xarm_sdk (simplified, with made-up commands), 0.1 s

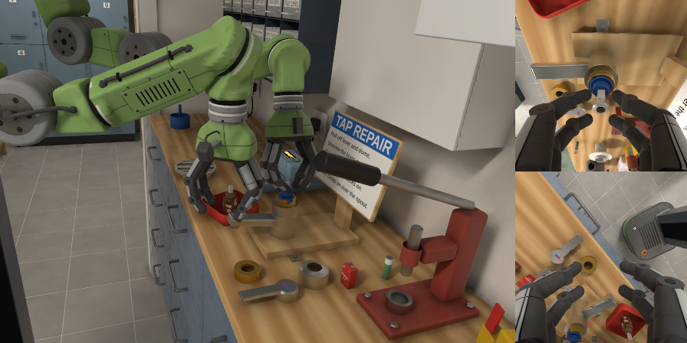R 439 -230 162, 0 0 -100, -90 44 0, 48, tips 18 -32 147, 18 32 146, -18 32 147, -18 -32 146. L 586 -111 144, 6 -29 -96, 98 19 0, 25, tips 18 21 146, 18 -20 146, -18 -19 146, -18 19 146. Base. Camera 379 -820 477, 17 91 -39, 98 -16 6
right.set_servo_cartesian([439.3, -229.8, 161.8, 179.9, 0.1, -116.4])
right.set_gripper_position(324)
right.move_thumb(18.4, -31.9, 146.8)
right.move_index(18.4, 32.1, 146.3)
right.move_middle(-18.4, 31.6, 146.6)
right.move_ring(-18.4, -31.9, 146.5)
left.set_servo_cartesian([585.9, -111.0, 143.8, 179.9, 17.1, 100.9])
left.set_gripper_position(168)
left.move_thumb(18.4, 20.5, 146.3)
left.move_index(18.4, -20.4, 146.3)
left.move_middle(-18.4, -18.5, 145.7)
left.move_ring(-18.4, 18.5, 145.7)
base.move(0.0, 0.0, 0.0)

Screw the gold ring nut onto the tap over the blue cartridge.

right.set_gripper_position(323)
right.move_thumb(18.4, -32.0, 146.7)
right.move_index(18.4, 32.0, 146.3)
right.move_middle(-18.4, 31.9, 146.7)
right.move_ring(-18.4, -31.3, 146.6)
left.set_servo_cartesian([586.0, -111.1, 147.0, 179.9, 17.1, 100.9])
left.set_gripper_position(184)
left.move_thumb(18.4, 21.7, 146.1)
left.move_index(18.4, -21.3, 146.8)
left.move_middle(-18.4, -21.1, 146.0)
left.move_ring(-18.4, 21.0, 146.0)
base.move(-0.1, 0.2, 0.0)
